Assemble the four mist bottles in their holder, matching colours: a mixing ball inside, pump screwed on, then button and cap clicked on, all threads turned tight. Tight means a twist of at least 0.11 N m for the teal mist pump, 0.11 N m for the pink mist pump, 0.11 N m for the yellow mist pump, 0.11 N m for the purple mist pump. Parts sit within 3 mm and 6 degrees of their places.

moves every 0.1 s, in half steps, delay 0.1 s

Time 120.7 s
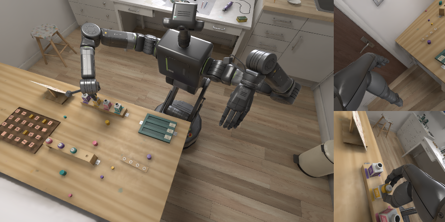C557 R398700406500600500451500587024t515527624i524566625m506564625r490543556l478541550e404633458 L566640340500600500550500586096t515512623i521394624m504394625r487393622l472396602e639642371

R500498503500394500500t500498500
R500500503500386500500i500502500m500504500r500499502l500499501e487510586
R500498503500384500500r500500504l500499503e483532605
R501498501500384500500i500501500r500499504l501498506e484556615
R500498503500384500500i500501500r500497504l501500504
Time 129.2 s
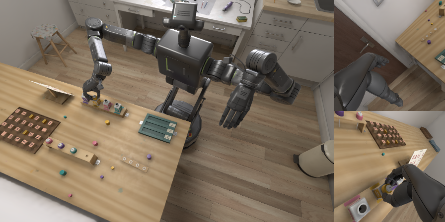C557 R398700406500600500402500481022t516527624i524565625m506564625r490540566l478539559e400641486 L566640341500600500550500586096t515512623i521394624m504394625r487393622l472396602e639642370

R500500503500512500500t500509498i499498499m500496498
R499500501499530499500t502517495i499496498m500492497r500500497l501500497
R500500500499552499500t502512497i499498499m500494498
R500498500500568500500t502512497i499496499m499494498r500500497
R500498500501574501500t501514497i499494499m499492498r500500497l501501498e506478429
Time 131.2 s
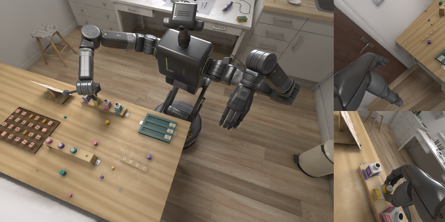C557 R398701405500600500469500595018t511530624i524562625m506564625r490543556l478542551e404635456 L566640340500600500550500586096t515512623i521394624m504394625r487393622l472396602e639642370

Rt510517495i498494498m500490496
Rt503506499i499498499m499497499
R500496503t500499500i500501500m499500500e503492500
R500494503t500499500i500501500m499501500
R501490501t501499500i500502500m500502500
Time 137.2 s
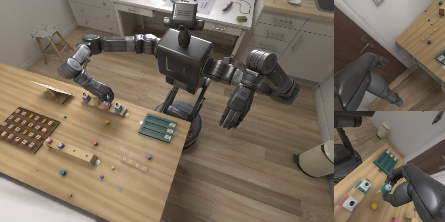C557 R428676386499600499599500486019t515530624i524565625m506562625r490542556l478541551e400648459 L566640340500600500550500586096t515512623i521394624m504394625r487393622l472396602e639642371

R517528528501474499500e498508504
Rt500515496i499493499m500492497r500501500
Rt500512497i499494499m500493498
R501500501501500499500
Rm499493497
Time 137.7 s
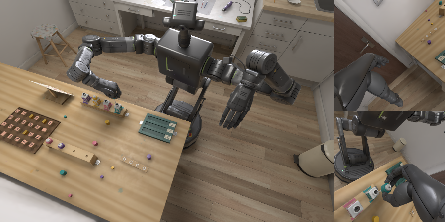C557 R433681393500600499599500510019t515529624i524565625m507562625r490543556l478541551e400650460 L566640340500600500550500586096t515512623i521394624m504394625r487393622l472396602e639642371

R501500501
R500506500501500499500
R501514499503500497500
R500532500503500497500
R501546501
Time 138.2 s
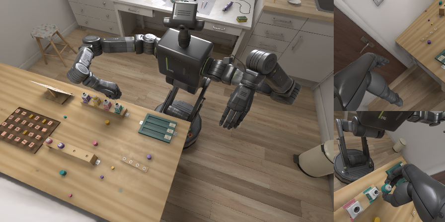C557 R433682392501600501599499510019t515529624i524565625m506562625r490543556l478541551e400651459 L566640340500600500550500586096t515512623i521394624m504394625r487393622l472396602e639642371

R500550503
R500544503
R500540503
R499534501
R500520503e498500504
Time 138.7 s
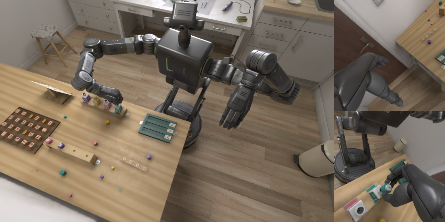C557 R433693392502600502599498510019t515529624i524565625m506562625r490543556l478541551e399656460 L566640340500600500550500586096t515512623i521394624m504394625r487393622l472396602e639642371

Re500494500
hold
R501496501500500500500
hold
hold
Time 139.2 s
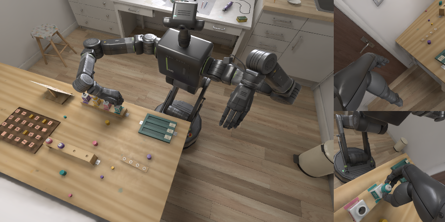C557 R433696392502600502599498510019t515529624i524565625m506562625r490543556l478541551e399656460 L566640340500600500550500586096t515512623i521394624m504394625r487393622l472396602e639642371

R501502501503500500500
R501506501
R501512501
R501512501
R500512503t500514496
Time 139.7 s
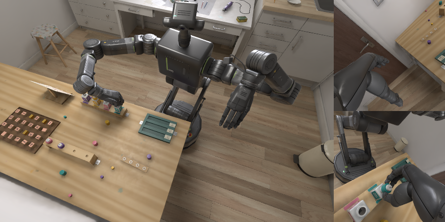C557 R433698392501600503599498510019t515529624i524564625m506562625r490543556l478541551e399657460 L566640340500600500550500586096t515512623i521394624m504394625r487393622l472396602e639642371

R500510503t501516496i499493498m500492497
hold
Rt501517495i499492498
Rt501519494i499491497m500491496
hold
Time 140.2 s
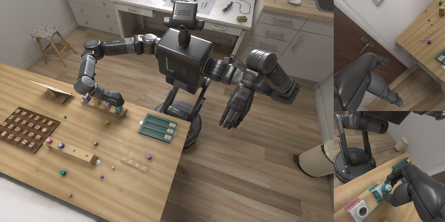C557 R433699392501600503599498510019t515529624i524564625m506562625r490543556l478541551e399657460 L566640340500600500550500586096t515512623i521394624m504394625r487393622l472396602e639642371

Ri498491497
R499500501500506500500
R499500501500532500500
R499502501500562500500
R498502504500588500500
R498502504500604500500e492494600
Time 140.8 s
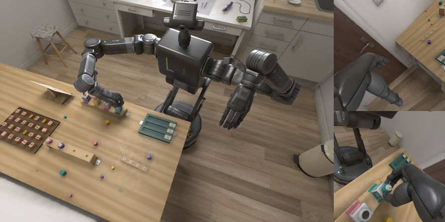C557 R433699392502600503600499497019t514529624i524564625m506561625r490543556l478541551e398658465 L566641340500600500550500586096t515512623i521394624m504394625r487393622l472396602e639642371

R498502504500612500500
R500500503497612500500
R500500503497604500500
R500502503499596499500
R501500501499592499500e504488531
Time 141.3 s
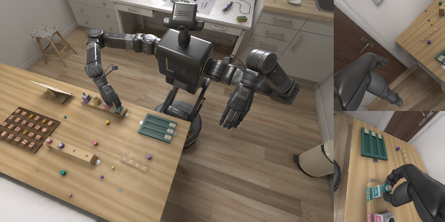C557 R433699393503600500554499416019t514529624i523564625m506562625r490543556l478541551e398656486 L566640341500600500550500586096t515512623i521394624m504394625r487393622l472396602e639642370

R501500501500592500500
R501500501500592500500
R501502501500598500500e496502457
R501502501499604501500t504519494
R503502500499608501500
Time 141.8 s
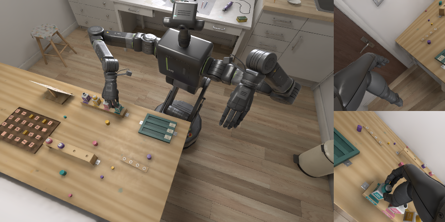C557 R433699393503600498477499403019t514529624i523564625m506562625r490543556l478541551e398654487 L566640341500600500550500586096t515512623i521394624m504394625r487393622l472396602e639642371

R503500500500610500500e503478380
R503500500501612501500
R503502500501614501500e525454368
R503502500503612500500e540428378
R501500501503614500500e552410392
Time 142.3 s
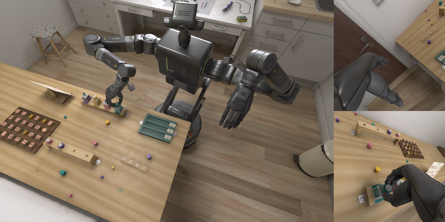C557 R433699393500600496412498453019t515529624i523564625m506562625r490543556l478541551e400650459 L566640341500600500550500586096t515512623i521394624m504394625r487393622l472396602e639642371

R501502501504614502500e560406409 Le499502499
R501500501503610503500e564410425
R500500500501592501500e557424447
R500500500500572500500e547442465
R501500501501558499500e556430472
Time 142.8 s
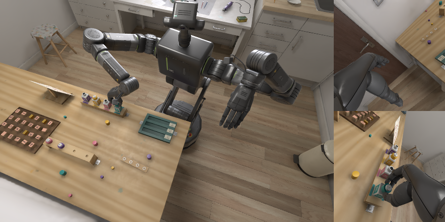C557 R434700393496600498413498550019t515529624i523564625m506562625r490543556l478541551e413628439 L567640340500600500550500586096t515512623i521394624m504394625r487393622l472396602e639642371

R499500501501538499500e549438482
hold
Rt502516495i499492498m500493498
Rt502517494i499491497m500492497
Rt502518494
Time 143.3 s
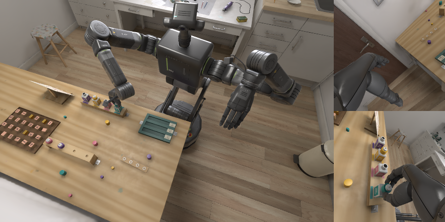C557 R434700393496600500431498572019t515530624i524564625m506562625r490543556l478541551e421618435 L567640340500600500550500586096t515512623i521394624m504394625r487393622l472396602e639642370

Rm500491497
hold
Rt501513496i499494498m500494498
R501500501500496500500t500504499i500498499m500498499
R501500501500492500500t500499500i500501500m500501500
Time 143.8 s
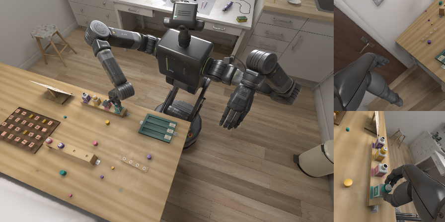C557 R434700393497600500431498572019t515529624i524564625m506562625r490543556l478541551e421618436 L567640340500600500550500586096t515512623i521394624m504394625r487393622l472396602e639642370

R500500503497482500500t500499500i500501500m500501500
R500498503497470500500t500498500i500502500m500502500
R498498504499448501500t500498500i500502500m500502500
R498498504500424503500t500496500i500504500m500504500e489486532
R498498504499402501500m500505500r500500501l500500501
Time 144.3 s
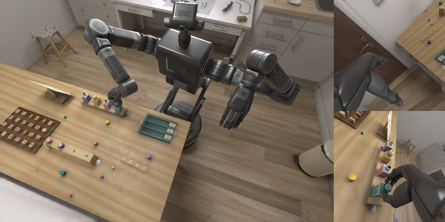C557 R434700393496600498417498556024t515527624i524567625m506564625r490543556l478541551e420617438 L566640340500600500550500586096t515512623i521394624m504394625r487393622l472396602e639642370

R498498504499392501500i500501500m500505500r500499502l500500502e455512572
R498498504500386503500r500497504l500499503e434542591
R497498503498386504500r500497504l501497504
R499498501500386503500i499500500r500499506l500499504e433568625
R499496501500386503500l500500503
